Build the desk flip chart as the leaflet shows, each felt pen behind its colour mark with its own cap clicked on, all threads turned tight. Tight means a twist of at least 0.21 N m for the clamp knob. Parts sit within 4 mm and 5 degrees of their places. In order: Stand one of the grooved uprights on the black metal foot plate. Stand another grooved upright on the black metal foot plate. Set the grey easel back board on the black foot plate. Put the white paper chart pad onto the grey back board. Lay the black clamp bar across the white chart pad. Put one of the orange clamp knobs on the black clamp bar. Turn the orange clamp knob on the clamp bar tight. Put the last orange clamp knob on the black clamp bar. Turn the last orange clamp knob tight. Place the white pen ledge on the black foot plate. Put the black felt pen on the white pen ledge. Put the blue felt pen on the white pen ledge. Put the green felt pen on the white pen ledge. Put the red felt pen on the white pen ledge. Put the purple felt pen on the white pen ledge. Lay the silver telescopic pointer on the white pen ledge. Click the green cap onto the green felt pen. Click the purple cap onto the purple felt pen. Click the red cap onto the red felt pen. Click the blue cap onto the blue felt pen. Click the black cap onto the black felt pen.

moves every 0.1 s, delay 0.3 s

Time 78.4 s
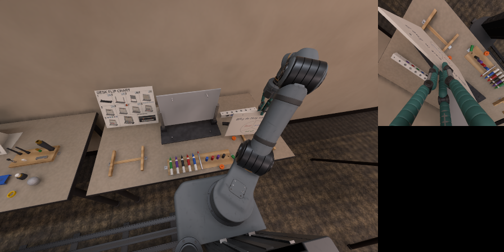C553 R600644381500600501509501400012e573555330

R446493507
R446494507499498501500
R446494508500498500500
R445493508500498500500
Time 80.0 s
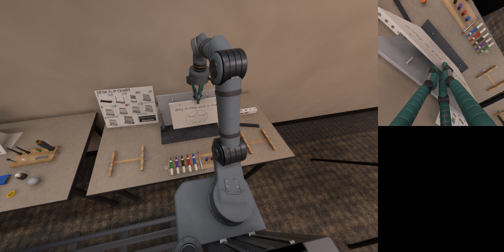C553 R505634395501600500518500402012e523554339

hold
hold
hold
hold
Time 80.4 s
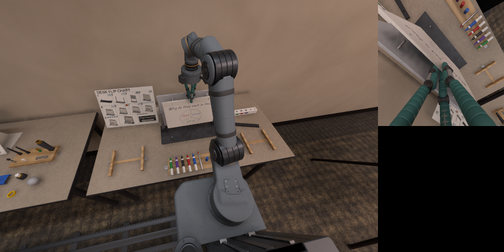C553 R500633396500600501518501402012e520555340

R500498500
hold
hold
hold
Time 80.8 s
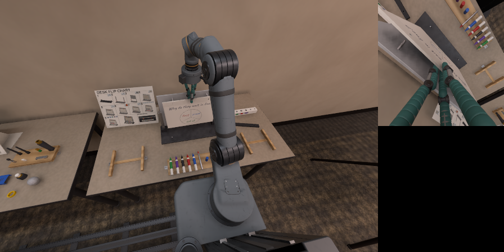C553 R500633396500600501518501402012e520554340

R500499505
R499500509
R499500509
R499499507
R500498505501500500500
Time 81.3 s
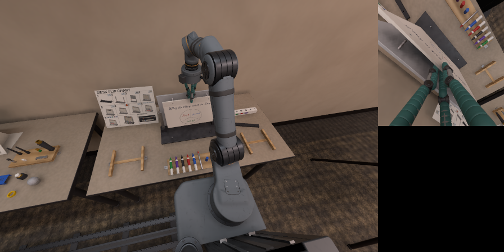C553 R500633397500600501518501402012e519556342

R499498505
R499499506
R499499506
hold
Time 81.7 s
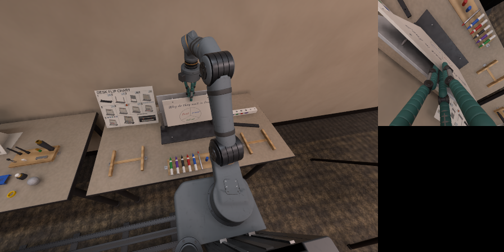C553 R500633400500600501518501402012e519557344

hold
hold
hold
R500500500500500500510
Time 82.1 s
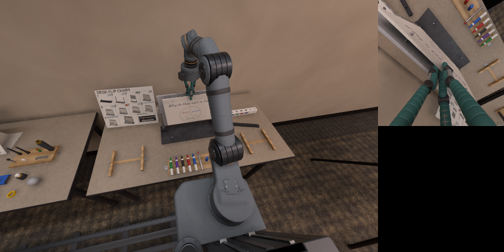C553 R499633402500600501518501402012e518558345

R500500500500500500509
hold
hold
hold
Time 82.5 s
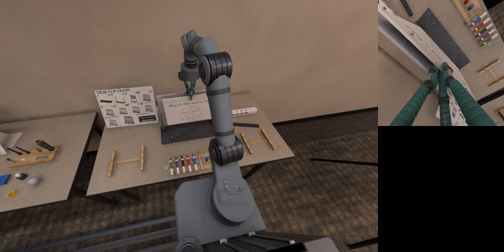C553 R499633402500600501518501402014e518558345

hold
hold
R500490500
R500480499
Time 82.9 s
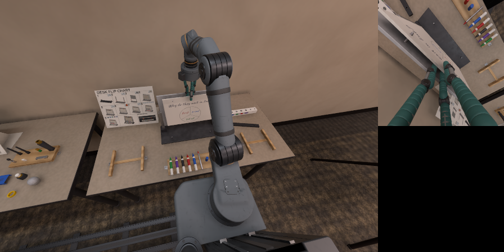C553 R499633402500600501518501402021e518558345

R500482498501500500500
R500490496502500500500
R501496491505500500500
R502499486508500501500
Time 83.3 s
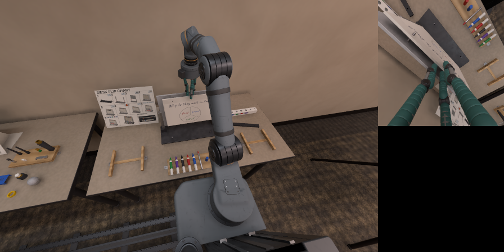C553 R499628402499600502518502402021e518558344

R502499483509500502500
R502500485508501502500
R501504491506501501500
R500508497506500501500
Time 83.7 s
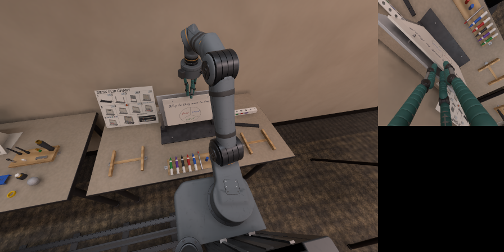C553 R500626397499599511518511402021e522550332

R500513500507500501500e502495485
R500516500507500502500e501496487
R499513502506500501500
R499508506504500501500
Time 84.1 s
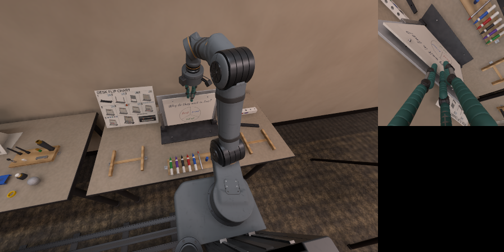C553 R500629394497597522517522404021e524547323

R498504511502499501500
R498503514502500500500
R497503515502500500500
R496502514502500500500
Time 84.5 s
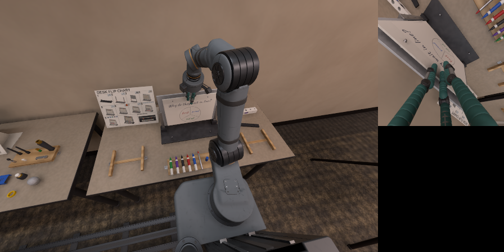C553 R500634396495595529517530406021e525546322

R499501509
R500500503
hold
hold
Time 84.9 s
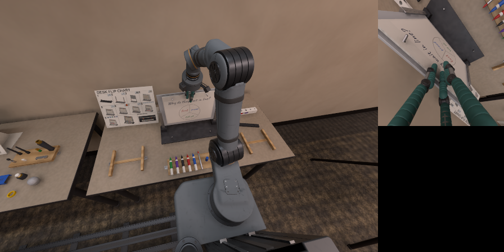C553 R499635402495595532517532407021e523548326

hold
R503499486499500500500
R506497473498500500540
R508497471498500500540
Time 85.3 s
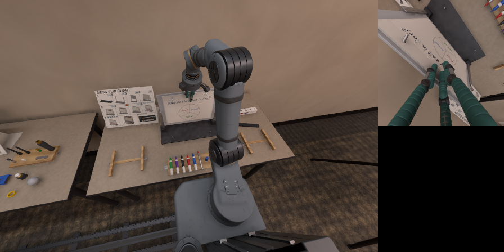C553 R499635402495595532517532407021e523548326

R510499476498500500540
R516502484497501500536
R524505490497502499500
R536508490496504499500
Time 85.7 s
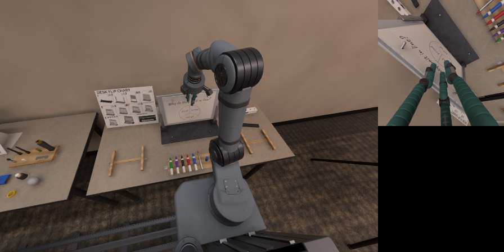C553 R501634392495595530517531406030e526545320

R547509490496505500500
R552511491496505500500
R553513493496505500500
R551515498496505500500
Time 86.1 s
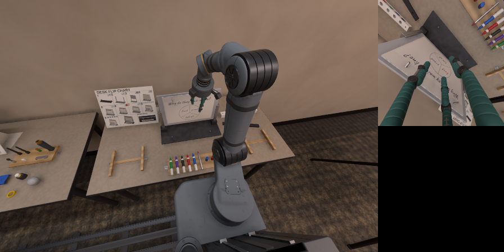C553 R517637386497597526512526404063e534544314

R550517504496505500500
R548520512496504499500
R545523519497504499500
R540525525497505500500
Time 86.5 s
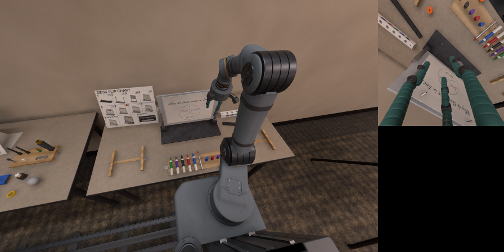C553 R537642385498598521506521402063e541545316

R536526530498505500500
R534526533498504499500
R533526534498504499500
R532526535499504499500
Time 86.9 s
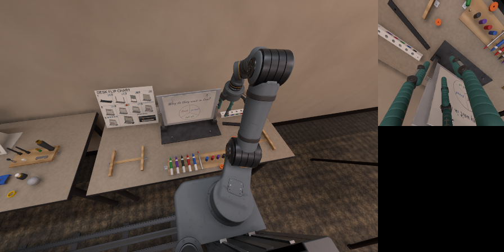C553 R558654395499599515498515401063e552552334

R531526534499503499500
R527522530499503499500
R521517524500503499500
R511509514
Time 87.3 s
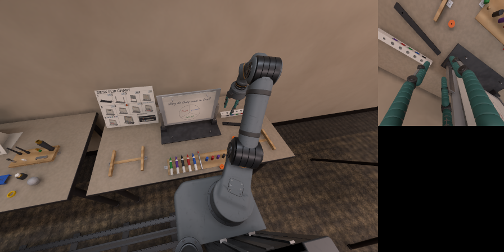C553 R572666410500599510493510401063e561566351

hold
hold
hold
hold
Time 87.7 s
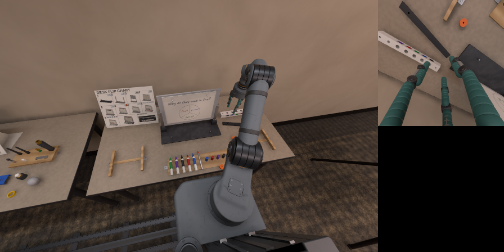C553 R578671416500600509490509401063e564574357

hold
hold
R499500501
hold
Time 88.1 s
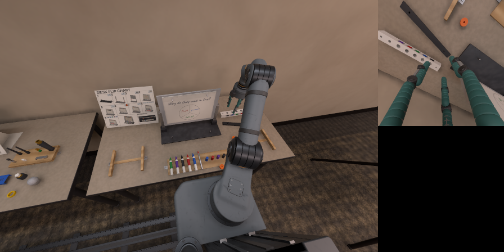C553 R578671416501599510490510401063e564573357

hold
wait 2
R500503500e500504500
R500510500e500510500
R500517500e500517500
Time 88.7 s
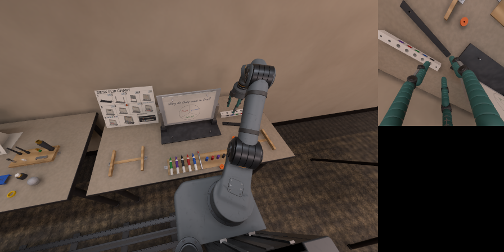C553 R578671417501599510490510401063e564574357

R500523500e501522501
R500527500e501524502
R500525500e500522501
R500521500e500521500
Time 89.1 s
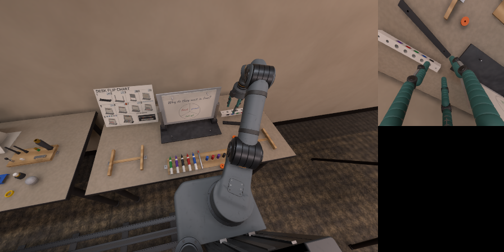C553 R578671416501600510490510401063e564575357

R500520500e500521500
R500520500e500521500
R500521500e500521500
R500522500e500521501
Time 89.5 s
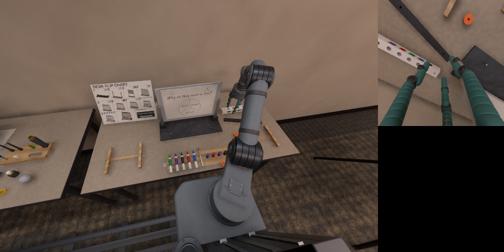C553 R578672416501600510490510401063e564576357

R500520500e500520501
R500518500e500519500
R500516500e500519499
R500512500e500517498
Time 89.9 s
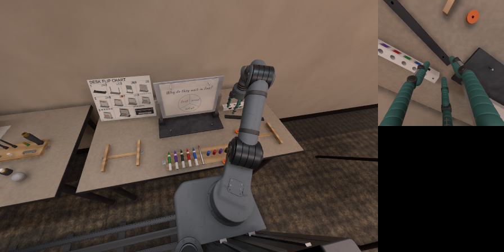C553 R578673416501600510490510401063e564576357

R500506500e500509499
Re500502501
hold
R500501500
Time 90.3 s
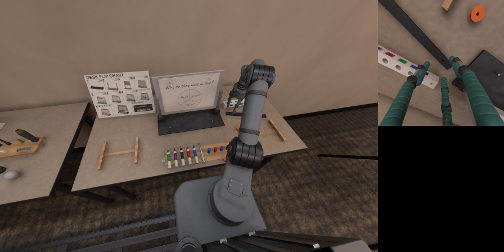C553 R578670416501599510490510401063e564574357

hold
hold
hold
hold
hold
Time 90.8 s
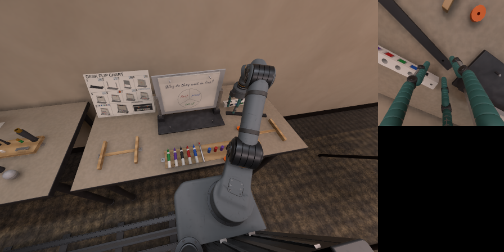C553 R578671417501599510490510401063e564574357

hold
hold
R501500499
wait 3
R500512501
R500523502
R500527503
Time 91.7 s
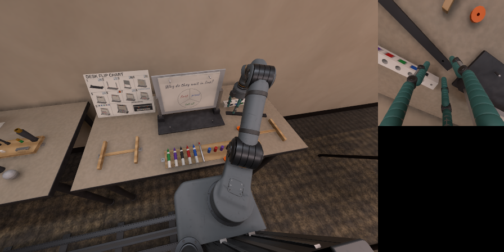C553 R578671416501599510490510401062e564574357

R500523502
R500514501
hold
R500501500
